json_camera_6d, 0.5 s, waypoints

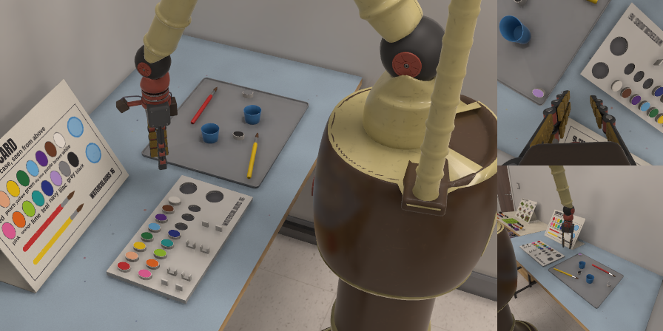R -220 -25 1868, -1 76 65, 24 63 -74, 42. Base. Camera 1284, 1 -76 -65
{"arm": {"position": [-0.220, -0.025, 1.868], "rotation": [0.970, -0.147, 0.193, 0.242, 0.629, -0.739], "gripper": 0.042}, "base": [0.000, 0.000, 0.000]}

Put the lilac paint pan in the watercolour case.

{"arm": {"position": [-0.243, -0.077, 1.960], "rotation": [0.980, 0.136, -0.143, -0.198, 0.635, -0.747], "gripper": 0.042}, "base": [0.000, 0.000, 0.000]}
